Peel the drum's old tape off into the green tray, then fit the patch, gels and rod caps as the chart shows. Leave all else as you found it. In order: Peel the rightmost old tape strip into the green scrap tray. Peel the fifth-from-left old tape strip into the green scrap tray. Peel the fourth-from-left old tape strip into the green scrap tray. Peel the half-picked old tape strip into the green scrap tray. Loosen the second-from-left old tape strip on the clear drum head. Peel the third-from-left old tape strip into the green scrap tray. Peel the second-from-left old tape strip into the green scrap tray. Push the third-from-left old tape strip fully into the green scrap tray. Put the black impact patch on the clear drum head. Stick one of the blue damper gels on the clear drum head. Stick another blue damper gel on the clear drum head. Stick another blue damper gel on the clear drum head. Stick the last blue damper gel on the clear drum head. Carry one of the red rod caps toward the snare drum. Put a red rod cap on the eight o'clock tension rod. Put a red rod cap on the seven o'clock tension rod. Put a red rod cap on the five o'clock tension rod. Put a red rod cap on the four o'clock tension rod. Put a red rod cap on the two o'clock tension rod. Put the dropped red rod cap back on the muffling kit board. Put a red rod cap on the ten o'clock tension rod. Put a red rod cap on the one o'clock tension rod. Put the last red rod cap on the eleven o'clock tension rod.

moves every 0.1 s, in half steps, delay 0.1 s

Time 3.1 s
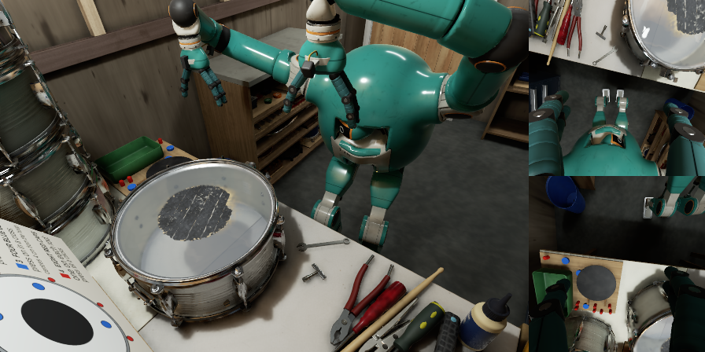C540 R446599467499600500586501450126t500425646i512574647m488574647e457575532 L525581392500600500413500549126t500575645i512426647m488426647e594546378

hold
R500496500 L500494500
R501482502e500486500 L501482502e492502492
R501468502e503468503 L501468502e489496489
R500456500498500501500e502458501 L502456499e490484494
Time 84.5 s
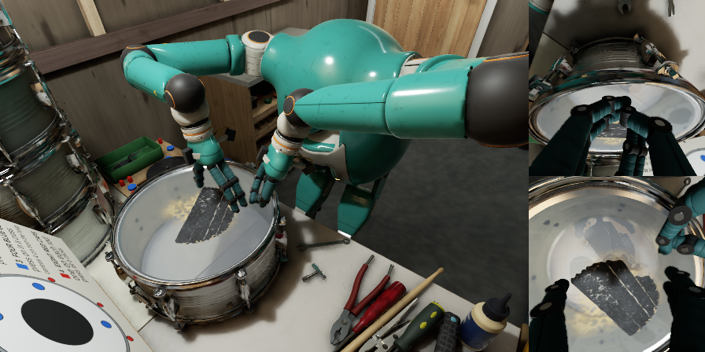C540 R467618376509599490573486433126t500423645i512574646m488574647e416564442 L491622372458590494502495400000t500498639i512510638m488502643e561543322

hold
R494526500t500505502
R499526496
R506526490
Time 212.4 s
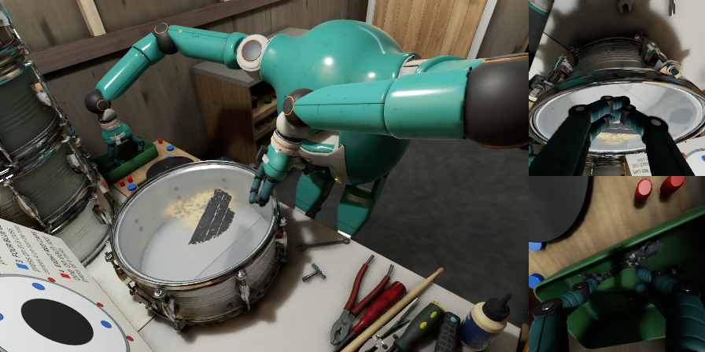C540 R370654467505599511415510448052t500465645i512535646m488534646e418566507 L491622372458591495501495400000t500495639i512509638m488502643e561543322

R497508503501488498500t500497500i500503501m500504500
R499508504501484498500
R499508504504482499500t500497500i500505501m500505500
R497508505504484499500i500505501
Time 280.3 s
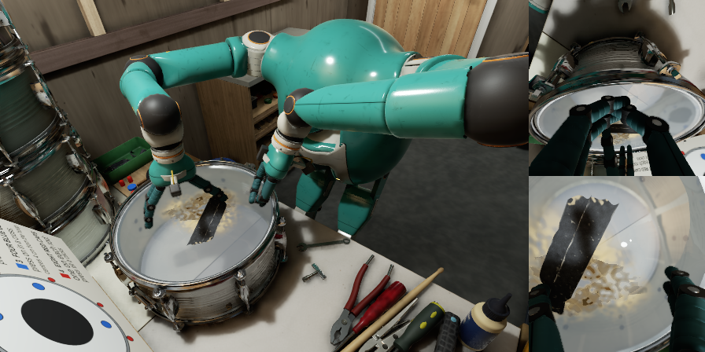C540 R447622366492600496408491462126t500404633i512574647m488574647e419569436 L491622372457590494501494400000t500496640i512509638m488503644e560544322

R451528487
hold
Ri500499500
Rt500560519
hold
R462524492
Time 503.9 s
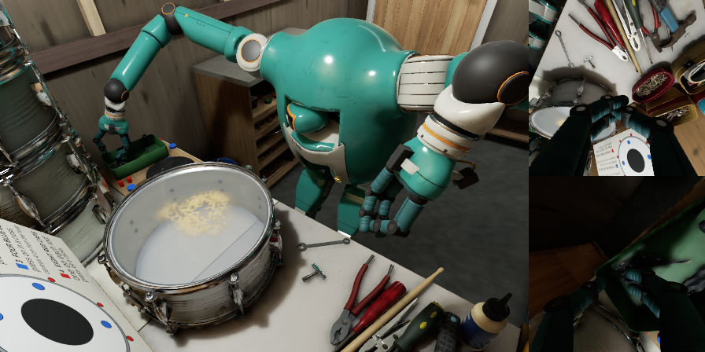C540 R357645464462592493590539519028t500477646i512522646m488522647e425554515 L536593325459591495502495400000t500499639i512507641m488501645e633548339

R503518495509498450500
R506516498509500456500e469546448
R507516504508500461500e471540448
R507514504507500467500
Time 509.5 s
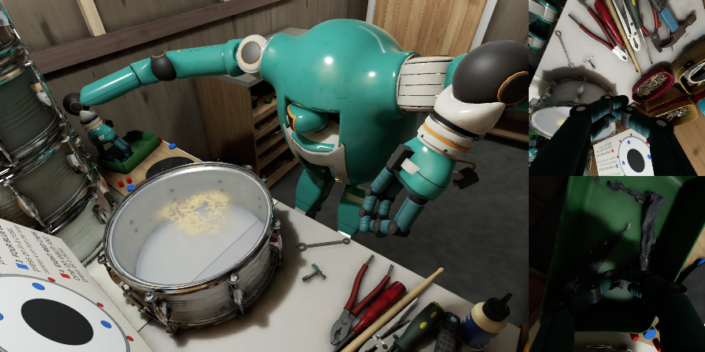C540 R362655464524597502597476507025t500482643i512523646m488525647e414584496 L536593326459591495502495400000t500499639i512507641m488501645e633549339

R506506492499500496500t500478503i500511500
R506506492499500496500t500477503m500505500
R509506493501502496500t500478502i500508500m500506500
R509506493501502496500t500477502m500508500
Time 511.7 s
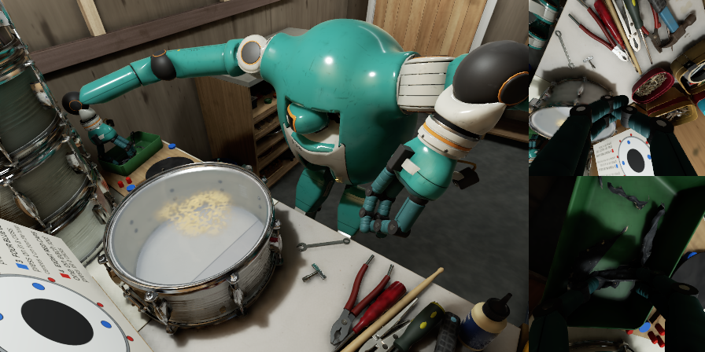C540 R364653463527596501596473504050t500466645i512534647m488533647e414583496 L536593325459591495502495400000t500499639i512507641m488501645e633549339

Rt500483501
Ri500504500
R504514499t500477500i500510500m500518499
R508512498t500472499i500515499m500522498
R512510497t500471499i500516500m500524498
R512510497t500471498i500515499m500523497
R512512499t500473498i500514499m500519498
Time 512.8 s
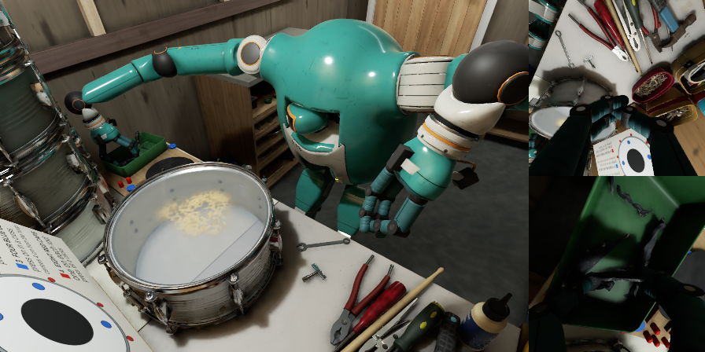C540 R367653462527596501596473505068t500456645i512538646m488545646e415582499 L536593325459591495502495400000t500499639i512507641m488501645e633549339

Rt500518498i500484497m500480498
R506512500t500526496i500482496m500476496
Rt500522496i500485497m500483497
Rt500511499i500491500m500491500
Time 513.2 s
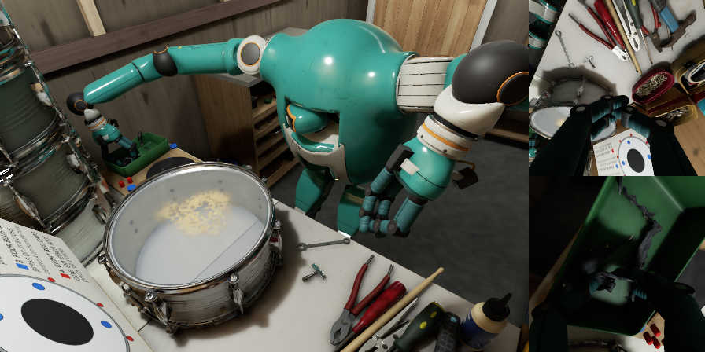C540 R368654462527596501596473504035t500472644i512522644m488524644e415581500 L536593325459591495502495400000t500499639i512507641m488501645e633549339

Rt500489503i500515504m500513504
Rt500477503i500524503m500526503
hold
Rt500480501
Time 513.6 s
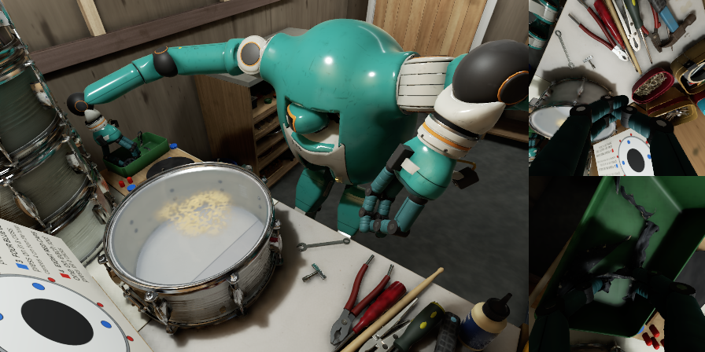C540 R369653462528596501596472504054t500467644i512535646m488541647e415582500 L536593325459591495502495400000t500499639i512507641m488501645e633549339

Rt500482501i500508500m500503500
Rt500481501i500508500
Rt500481501i500509501
Rt500481500i500510500m500499500
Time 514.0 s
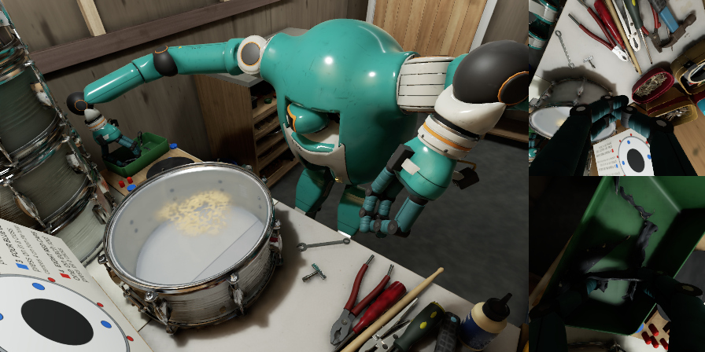C540 R369653462528596501596472504060t500462645i512537646m488543647e415581500 L536593325459591495502495400000t500499639i512507641m488501645e633549339

Rt500481500i500511500
Rt500481500i500512500
Rt500480500i500513500
Rt500488501i500505501m500498500
Rt500505501i500492501m500490500
Rt500510501i500489501m500488500
Rt500511500i500488500m500488500
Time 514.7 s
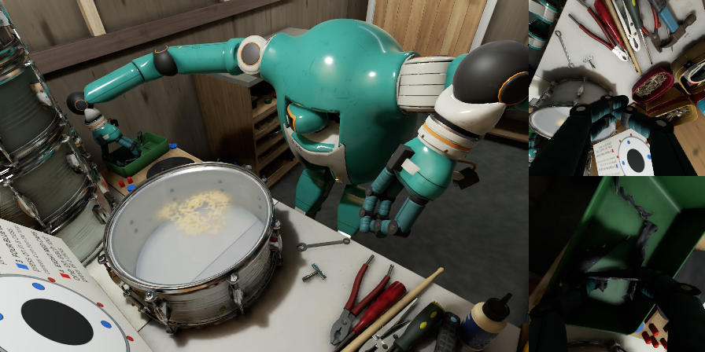C540 R369653462527596501596473504056t500463646i512534647m488537647e415581500 L536593325459591495502495400000t500499639i512507641m488501645e633549339

Rt500512500i500494500m500488500
Rt500500499i500493500m500495500
Rt500497500m500494500
Rt500509498i500493498m500495499
Rt500522494i500486495m500486496
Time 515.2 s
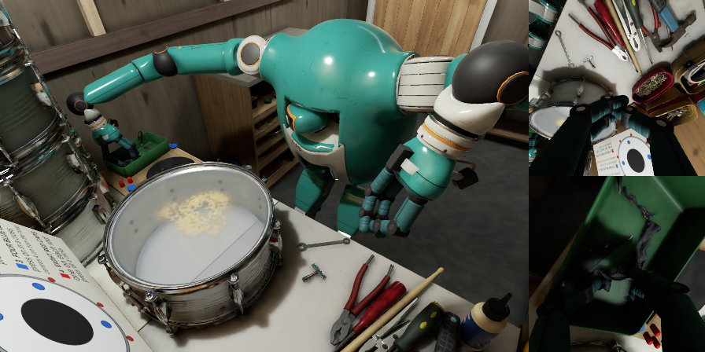C540 R368653462527596501596473504039t500469645i512524647m488526647e415581500 L536593325459591495502495400000t500499639i512507641m488501645e633549339

Rt500532488i500480491m500479492
Rt500527488i500480492m500480492
Rt500512496i500489497m500489497
Rt500501502i500497501m500497500
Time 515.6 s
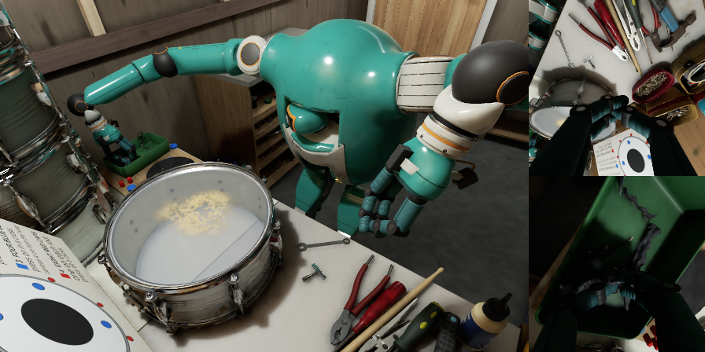C540 R369654462528596501596472504000t500495637i512508641m488509642e415582500 L536593325459591495502495400000t500499639i512507641m488501645e633549339

Rt500495505i500501503m500500502
Rt500494504i500502502m500502502
Rt500493504i500503502m500502502
R500498500t500494504i500503502m500503502
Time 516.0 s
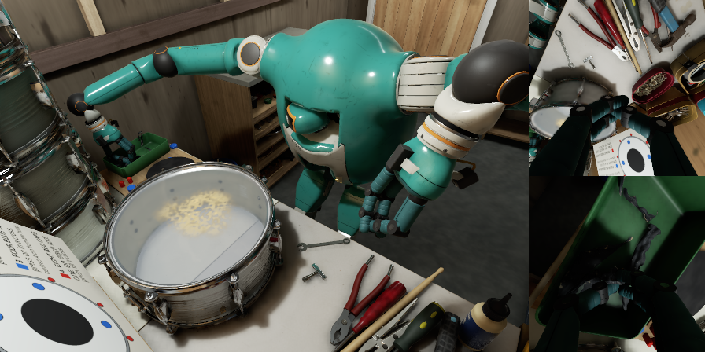C540 R369654462528596501596472504000t500494640i512507643m488509643e415582500 L536593325459591495502495400000t500499639i512507641m488501645e633549339

Rt500494503i500503502m500503502
R500498500
Rt500497501
Rt500498501m500502501
R498496501499496504500
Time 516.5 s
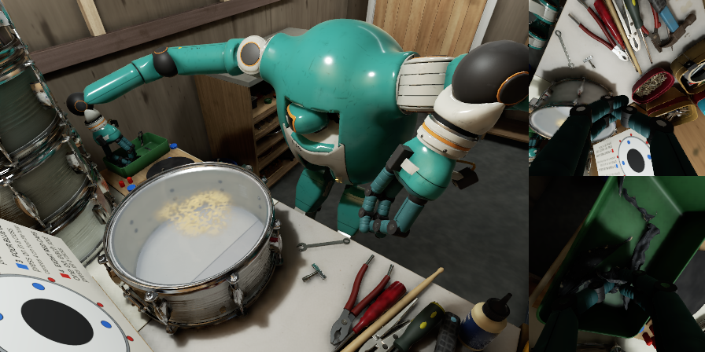C540 R369653462528596501596472504005t500488644i512510646m488510645e415582500 L536593325459591495502495400000t500499639i512507641m488501645e633549339

R498492501499492513500t500498501i500501501
R498492507500488515500m500502501
R499494513499482513500
R498498515499478504500
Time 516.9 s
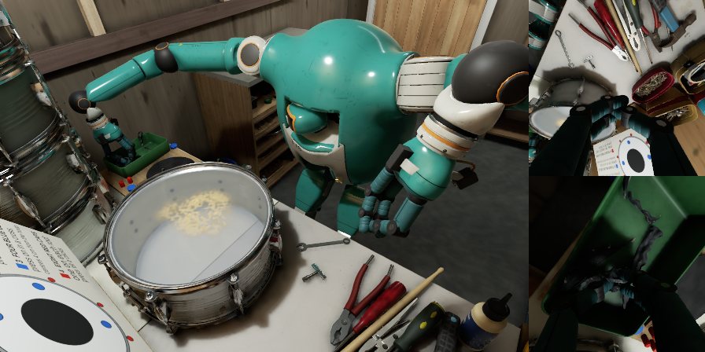C540 R368652463520598503597480512008t500486645i512511647m488511646e416577505 L536593325459591495502495400000t500499639i512507641m488501645e633549339

R498502515501476496500
R497506513501482489500
R498510509503488489500
R499512504504492491500
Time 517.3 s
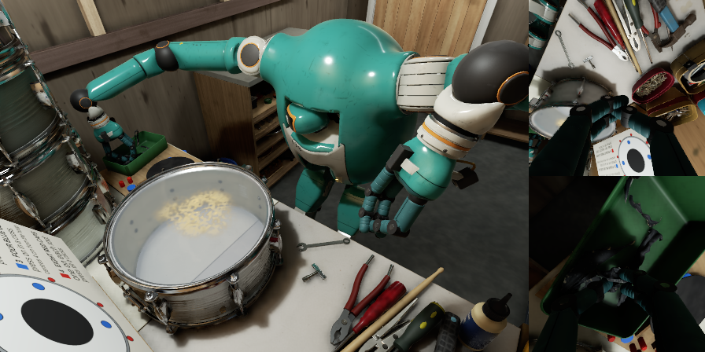C540 R368653466522597506594477525009t500486645i512511647m488512646e416579503 L536593325459591495502495400000t500499639i512507641m488501645e633549339

R500512500
R500510500
R500510500
hold
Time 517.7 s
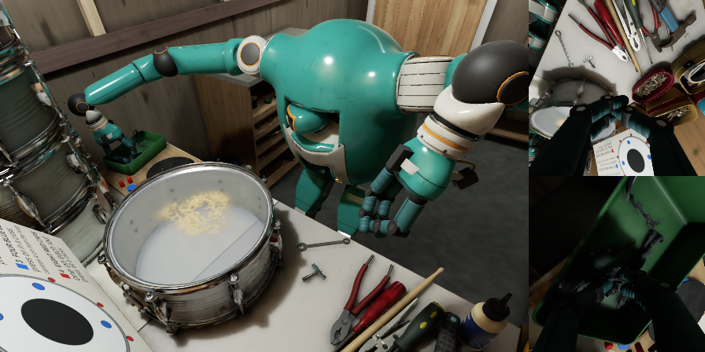C540 R368654466526596508592473528009t500486645i512511647m488512646e415582500 L536593325459591495502495400000t500499639i512507641m488501645e633549339

hold
hold
hold
hold
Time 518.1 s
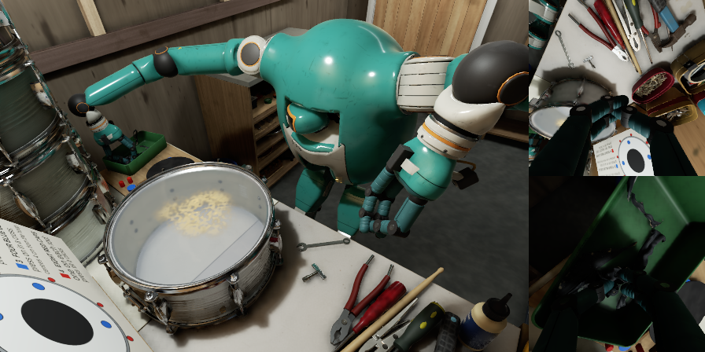C540 R368655466525596508592473528007t500487644i512511647m488512646e415582500 L536593325459591495502495400000t500499639i512507641m488501645e633549339

hold
hold
hold
hold
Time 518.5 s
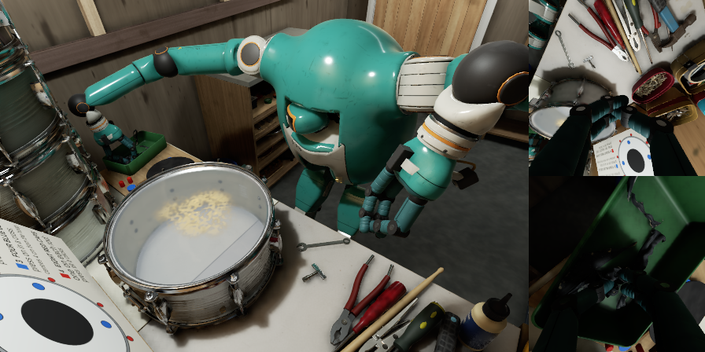C540 R368655466525596508592473528007t500487644i512511647m488512646e415582500 L536593325459591495502495400000t500499639i512507641m488501645e633549339

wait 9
R500506500
R499506498
R501506496
R500504494
R499504490
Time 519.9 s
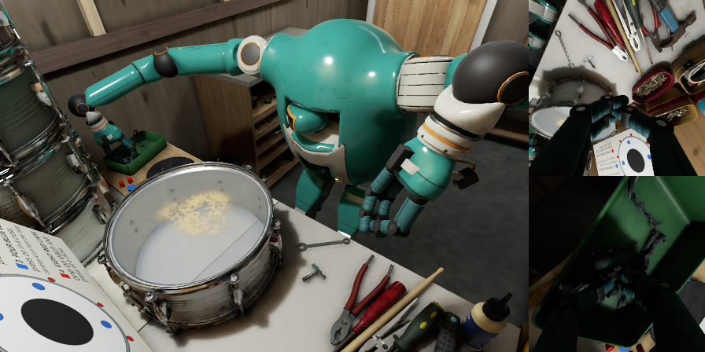C540 R367655466525596508592473528007t500488644i512511647m488512646e415582500 L536593325459591495502495400000t500499639i512507641m488501645e633549339

R499504488
R498504486
R498504484
R498504484
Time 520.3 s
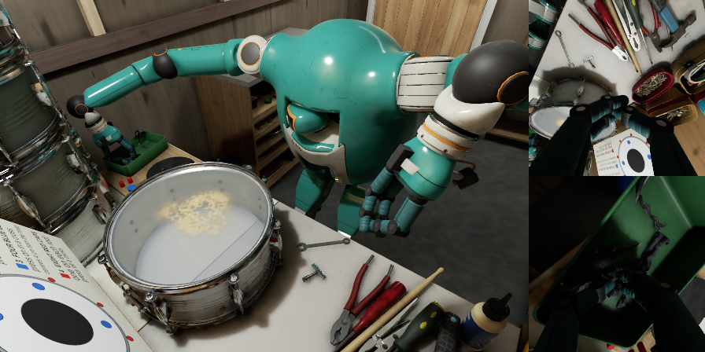C540 R367655464526596508592473528006t500489643i512511647m488513646e414583498 L536593325459591495502495400000t500499639i512507641m488501645e633549339

R498504486
R498504486
R498506486
R498506486
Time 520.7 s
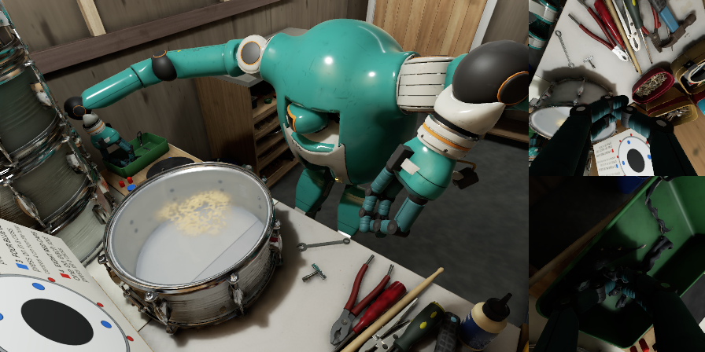C540 R367655462525596508592473528006t500489643i512511647m488513646e414584496 L536593325459591495502495400000t500499639i512507641m488501645e633549339

hold
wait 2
Rt500493502i500503500m500503500
R501506498t500482503i500515501m500514501
R502504499t500472503i500528501m500527501
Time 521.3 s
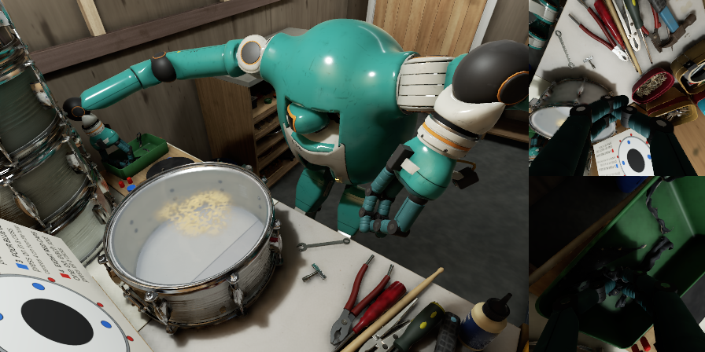C540 R367655460525596508592473527007t500489643i512512647m488514646e414584496 L536593326459591495502495400000t500499639i512507641m488501645e633549339

R502504501t500471503i500528500m500529500
R502506501t500464502i500521499m500526499
R501506502499498498500t500462501i500514499m500520498
R499506502t500460500i500512499m500516498
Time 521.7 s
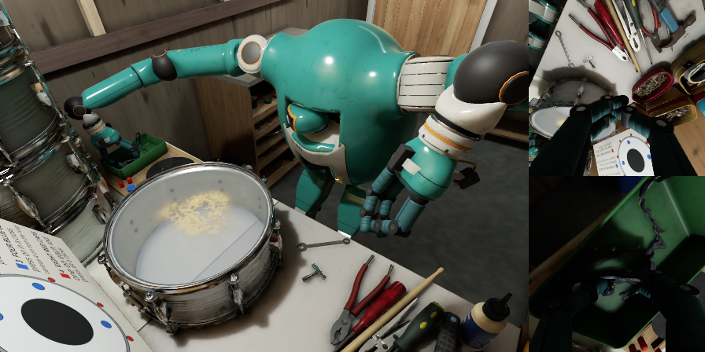C540 R368655461525596508592473528043t500478643i512537647m488539647e414584497 L536593325459591495502495400000t500499639i512507641m488501645e633549339

R501510502t500460499i500513499
R501510504t500461498i500515499
R505514505501498498500t500466497i500515499m500506499
R504514505t500468497i500517499m500504500
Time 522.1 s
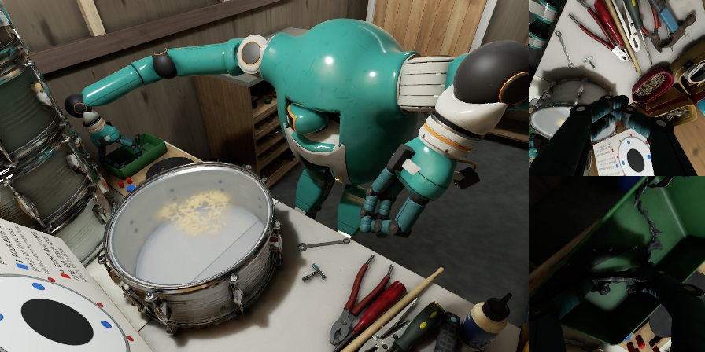C540 R368653461525597507592474528069t500458643i512538646m488550646e414582498 L536593325459591495502495400000t500499639i512507641m488501645e633549339

R504514505t500469497i500518499m500502500
R504514505t500488502i500502501m500497501
R502514508503500495500t500501502i500496500m500492501
R502514508t500509501i500492500m500487501
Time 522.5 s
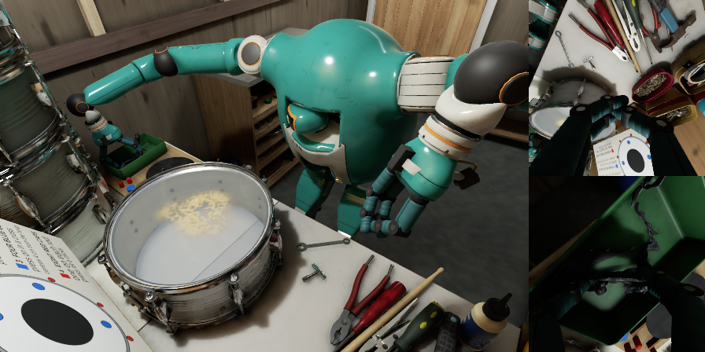C540 R369653462524597507592475529072t500454644i512536646m488551646e415581500 L536593325459591495502495400000t500499639i512507641m488501645e633549339

R505514509502500493500t500510500i500492499m500488500
R509512510i500492500m500490500
R513510509503500495500t500495501i500515501m500504500
R512508507t500492501i500519501m500508500
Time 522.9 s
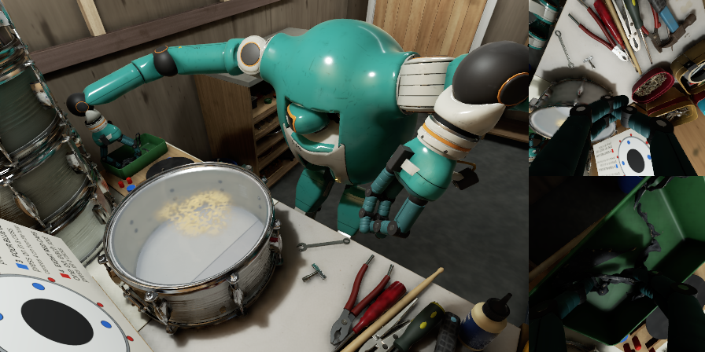C540 R369653463525597507592474530057t500460645i512529645m488538646e415581500 L536593325459591495502495400000t500499639i512507641m488501645e633549339

R510508506503500495500t500492501i500516500
R510508506t500493501i500512500m500506500
R512508507t500493501i500514500m500505500
R512508507503498495500t500493501i500516500m500505500
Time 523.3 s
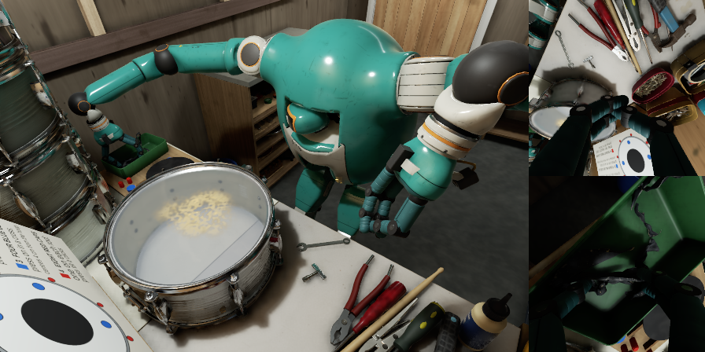C540 R370653463524597508592474530066t500456645i512535646m488544646e415580502 L536593325459591495502495400000t500499639i512507641m488501645e633549339

R512508507t500493500i500518500
Rt500493500i500520499m500499500
Ri500522499
Rt500492500i500524499
